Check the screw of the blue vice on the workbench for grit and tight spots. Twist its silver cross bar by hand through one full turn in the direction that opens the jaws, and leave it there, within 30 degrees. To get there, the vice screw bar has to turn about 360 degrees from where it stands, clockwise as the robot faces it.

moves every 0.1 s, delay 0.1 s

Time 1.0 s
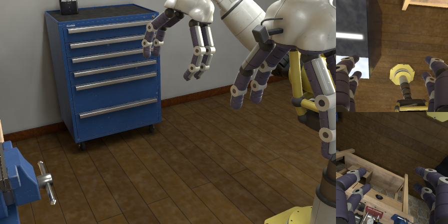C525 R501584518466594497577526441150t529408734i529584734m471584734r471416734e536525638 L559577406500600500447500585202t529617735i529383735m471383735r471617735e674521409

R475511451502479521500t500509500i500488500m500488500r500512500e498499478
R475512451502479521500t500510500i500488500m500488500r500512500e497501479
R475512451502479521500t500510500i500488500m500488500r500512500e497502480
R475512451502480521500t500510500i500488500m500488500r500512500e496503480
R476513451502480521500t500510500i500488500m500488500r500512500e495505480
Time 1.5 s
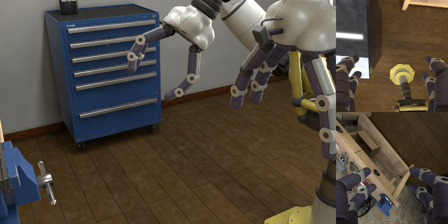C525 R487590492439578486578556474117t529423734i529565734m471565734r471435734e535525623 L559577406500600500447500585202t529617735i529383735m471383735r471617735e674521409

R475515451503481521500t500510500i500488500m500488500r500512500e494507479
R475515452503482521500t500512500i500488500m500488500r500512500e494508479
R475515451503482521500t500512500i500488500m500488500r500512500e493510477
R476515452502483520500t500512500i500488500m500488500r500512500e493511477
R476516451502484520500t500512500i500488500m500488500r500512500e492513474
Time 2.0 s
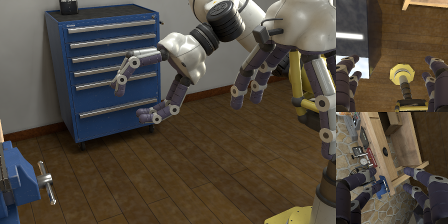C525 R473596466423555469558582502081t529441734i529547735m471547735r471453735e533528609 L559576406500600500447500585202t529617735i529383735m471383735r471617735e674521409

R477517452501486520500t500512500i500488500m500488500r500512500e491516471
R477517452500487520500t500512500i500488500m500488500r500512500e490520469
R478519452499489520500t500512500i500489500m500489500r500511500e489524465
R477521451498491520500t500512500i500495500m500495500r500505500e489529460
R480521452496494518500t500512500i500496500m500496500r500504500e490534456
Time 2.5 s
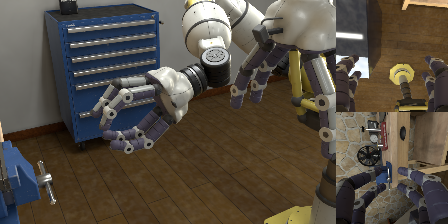C525 R461604439416530454526596514043t529460734i529530735m471530735r471470735e529536591 L559577406500600500447500585202t529617735i529383735m471383735r471617735e674521409

R482521454494496517500t500507500i500499500m500499500r500501500e492539452
R486520459493499514500t500504498i500489497m500489497r500511497e488546459
R489518465492501511500t500504500i500499500m500499500r500501500e482556467
R492515474492502507500t500507498i500491497m500491497r500509497e482554476
R494511484494502505500t500514496i500484494m500484494r500516494e488540484
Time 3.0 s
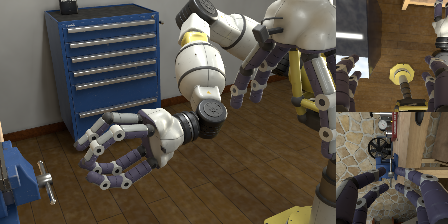C525 R453612418413506451504600505026t529472734i529523733m471523733r471476733e524558568 L559576406500600500447500585202t529617735i529383735m471383735r471617735e674521409

R497504491496501503500t500501500i500499500m500499500r500501500e493524492
R499501497t500496502i500509503m500509503r500491503e497510497
hold
R500500500499499501500
Rt500499501
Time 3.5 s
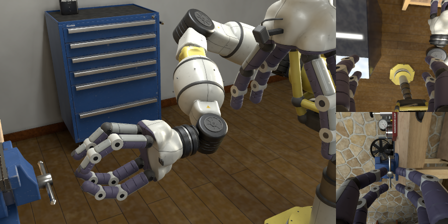C525 R452614415412500453500600500025t529474734i529525734m471525734r471475734e521569563 L559577406500600500447500585202t529617735i529383735m471383735r471617735e674521409

hold
R496500497
R491498492
R483497486
R477496482
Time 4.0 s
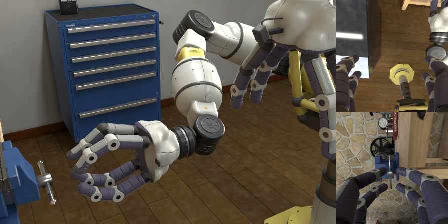C525 R450614412412500452500600500027t529473735i529526734m471526734r471474734e522570562 L559576406500600500447500585202t529617735i529383735m471383735r471617735e674521409

R474497481500500500500
R475498482500500500500t500501500e505511484
R479499487t500505500i500496501m500496501r500504501e505507487
R486499492t500505500e503504493
R492500496t500505500i500495500m500495500r500505500e500504498
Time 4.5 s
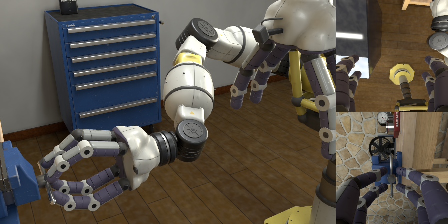C525 R438612403412500453500600500023t529476735i529525735m471525735r471475735e524575555 L559576406500600500447500585202t529617735i529383735m471383735r471617735e674521409

R494500498t500505500i500494500m500494500r500506500
R497500499t500505500i500494500m500494500r500506500
Rt500505500i500495500m500494500r500505500
Rt500505500i500494500m500494500r500506500
Rt500499500i500494500m500494500r500501500
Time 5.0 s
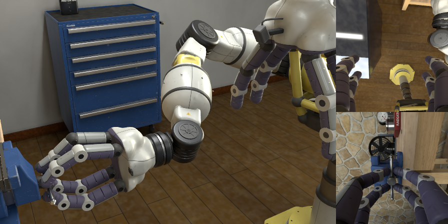C525 R435612402412500453500600500008t529483735i529517735m471517735r471483735e524577554 L559576406500600500447500585202t529617735i529383735m471383735r471617735e674521409

Rt500502499i500497499m500497499r500503499
R499500500496500498500t500512495i500485493m500485493r500516493
R499500500489500495500t500522491i500474487m500474487r500529486
R500500500478500489500t500526488i500468483m500466482r500535482
R501501500466500482500m500465482r500533483e487524508
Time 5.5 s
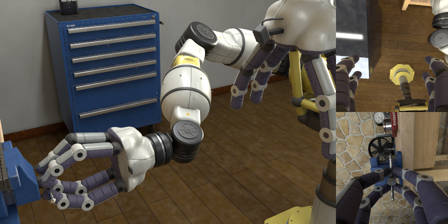C525 R435612402412500453505599490003t529485735i529513734m471515735r471486734e523578554 L559577406500600500447500585202t529617735i529383735m471383735r471617735e674521409

R501501500456500477500r500532484
R501501500449500475500e484537509
R501501500445500474500r500531484
R502501500445500474500e488544508
R501500501444500473500
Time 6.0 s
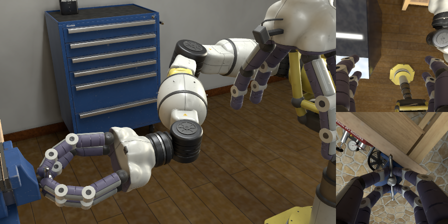C525 R435612402412501453541550423003t529485734i529513734m471515734r471487734e516594558 L559577406500600500447500585202t529617735i529383735m471383735r471617735e674521409

R501500501445500474500e494542503
R501501501444500473500
R501500501445500474500e498544502
R501500501444500473500
R501501501445501474500e505546497
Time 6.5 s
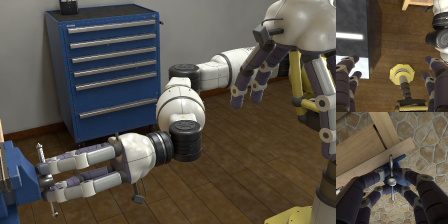C525 R436612402412501453539446426003t529485734i529513734m471515735r471487734e514616559 L559577406500600500447500585202t529617735i529383735m471383735r471617735e674521409

R501501501448501475500
R501501501451501477500e509540495
R501501502460500482500
R500501502472501488500t500523489i500470485m500467483r500529486
R501501502484501494500t500511496i500485494m500483493r500515494e503513499
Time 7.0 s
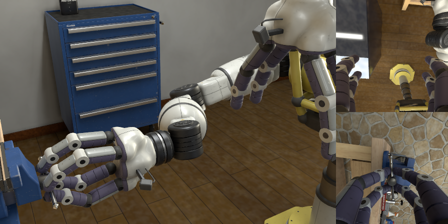C525 R436612402412502453502400492002t529485734i529513734m471515735r471487734e517636557 L559577406500600500447500585202t529617735i529383735m471383735r471617735e674521409

R502501502t500499500i500500501m500500501r500501500
R505501504t500497500i500502500m500502500r500498500
R509501506502501502500t500496499i500504499m500504499r500496499
R513501507508500504500t500490499i500510498m500510498r500490499
R514501506515500508500t500492500i500510500r500490500
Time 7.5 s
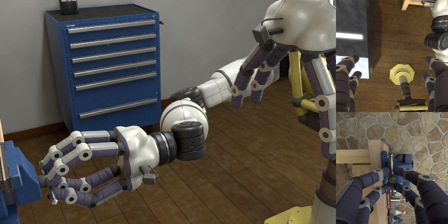C525 R438612404411500454500400499010t529481734i529517734m471518735r471483734e517639558 L559576406500600500447500585202t529617735i529383735m471383735r471617735e674521409

R512499505524500513500i500507501m500506500e492482509
R509499503534500518500e490469508 L500500500
R504499502544501521500e491461507
R501500501551501524500e493456504
R500499499553500525500
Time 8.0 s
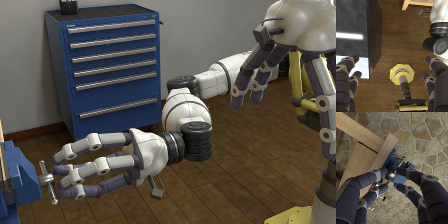C525 R443613406411499454530421446026t529474734i529526735m471526734r471474734e513629562 L559577406500600500447500585202t529617735i529383735m471383735r471617735e674521409

R500498500554500526500e497451503
R500500500554500525500
R499500500553501524500e503451499
R500499500554501525500
R501498500554501525500e509451496
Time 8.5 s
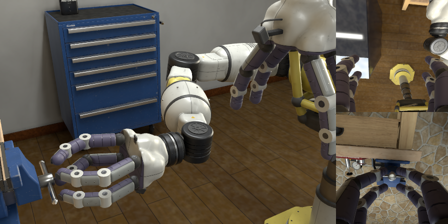C525 R443612406412497453545519413026t529474734i529526735m471526734r471474734e512606563 L559577406500600500447500585202t529617735i529383735m471383735r471617735e674521409

R500500500552501523500e512452494 Le500499500
R499499499550501523500
R498500499546501520500e516460490
R496500498540501518500
R494498496531501513500
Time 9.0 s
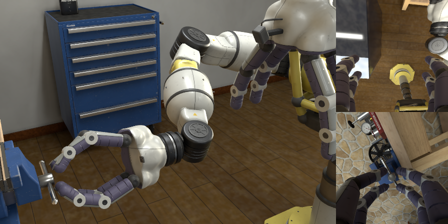C525 R442612406412498453515593467026t529474734i529526735m471526734r471474734e518583560 L559577406500600500447500585202t529617735i529383735m471383735r471617735e674521409

R490500495523501509500t500501500i500499500
R489500494515500506500t500504500i500495500m500496500r500504500
R490500495509500503500
R493500496504500501500t500504500i500495500m500496500r500504500
R495500496t500504500i500495500m500496500r500504500
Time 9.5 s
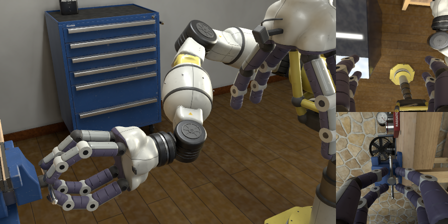C525 R437612404412499453500600499018t529478734i529522735m471523734r471477734e523577555 L559577406500600500447500585202t529617735i529383735m471383735r471617735e674521409

Rt500504500i500495500m500496500r500504500
R499500499t500504500i500495500m500496500r500504500
Rt500504500i500495500m500496500r500504500
Rt500499500i500495500m500496500r500504500
Ri500499500m500496500r500504500
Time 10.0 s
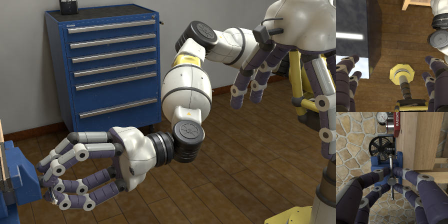C525 R436612403412500453500600499007t529483735i529515735m471517734r471483734e523577554 L559577406500600500447500585202t529617735i529383735m471383735r471617735e674521409

R500500500496500498500t500501500i500498499m500499500r500501500e500500500
R500500500489500494500t500512496i500485493m500487494r500513494
R500500500478500488500t500520492i500473487m500475488r500525488
R500501500466500483500t500526488i500467483m500464482r500531484e488524506 L500500500
R501501500456500478500i500469484m500465482r500529485
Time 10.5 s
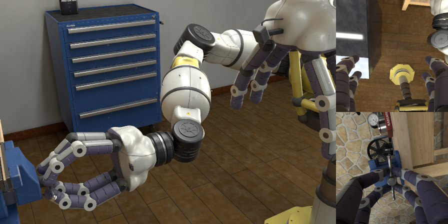C525 R436612403412501453513597478003t529482735i529512734m471516734r471487733e522580555 L559577406500600500447500585202t529617735i529383735m471383735r471617735e674521409

R501501500449500475500
R501500501445500473500e485543510
R501500501445500474500
R501500501445500474500e491543504
R501501501445500474500
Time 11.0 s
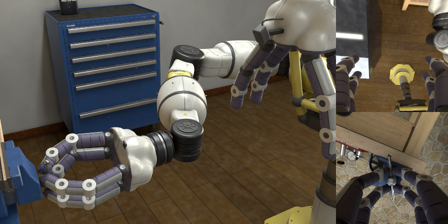C525 R436612402412501453545527415003t529483735i529511734m471516734r471487732e515599559 L559577406500600500447500585202t529617735i529383735m471383735r471617735e674521409

R501501501445500474500e496544502
R501501501445501474500
R501501501445501473500e502545498
R501501501445500474500
R501501502448500476500e506544496
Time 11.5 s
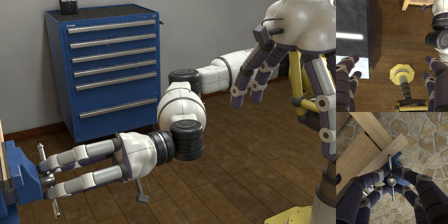C525 R436612402412502453531428438003t529483735i529511734m471516734r471487732e514621559 L559577406500600500447500585202t529617735i529383735m471383735r471617735e674521409

R501501502451501477500
R501501501461501482500e508531495
R500502501473501489500
R500502502484501495500
R500502502493501498500t500525488r500528487
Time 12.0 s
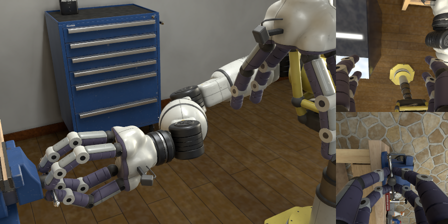C525 R437612403412501453499400500002t529484734i529512734m471516734r471487733e517638557 L559577406500600500447500585202t529617735i529383735m471383735r471617735e674521409

hold
hold
R501502502t500518492i500478490m500476489r500520491
R503502502t500505498i500493498m500493498r500506498
R507501505t500499500i500501500m500501500r500499500
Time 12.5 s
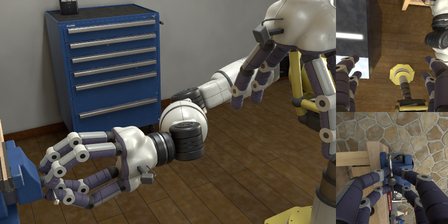C525 R437612403412500453498400503003t529483734i529512734m471516734r471487733e518640557 L559577406500600500447500585202t529617735i529383735m471383735r471617735e674521409

R513501508
R522501512t500497500i500501499m500501499r500498500e496506510
R529501515t500495500i500505500m500504500r500495500e495507513
R536500518t500483500i500520500m500517500r500482501e495508514
R540500519t500473500i500531500m500528500r500470501e496510512
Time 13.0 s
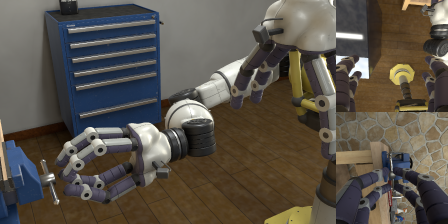C525 R447612409412500453498400503012t529478735i529517734m471520734r471483733e516642561 L559576406500600500447500585202t529617735i529383735m471383735r471617735e674521409

R538500518t500477500i500528500m500525500r500472501e497508510
R531501515
R521500510
R513501506m500502500
R506500502
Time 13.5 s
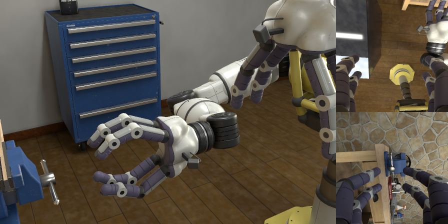C525 R463612417412500453498400503069t529453735i529547734m471547734r471453734e514647567 L559576406500600500447500585202t529617735i529383735m471383735r471617735e674521409

R502500501
hold
hold
hold
hold
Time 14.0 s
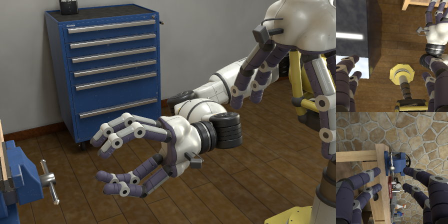C525 R464612417411500454498400503069t529453735i529548734m471547734r471452734e514647566 L559577406500600500447500585202t529617735i529383735m471383735r471617735e674521409

hold
hold
hold
hold
hold
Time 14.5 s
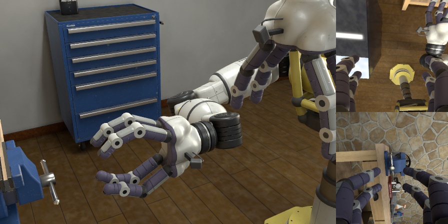C525 R464612417411500454498400503069t529453735i529548734m471547734r471452734e515647566 L559577406500600500447500585202t529617735i529383735m471383735r471617735e674521409

done
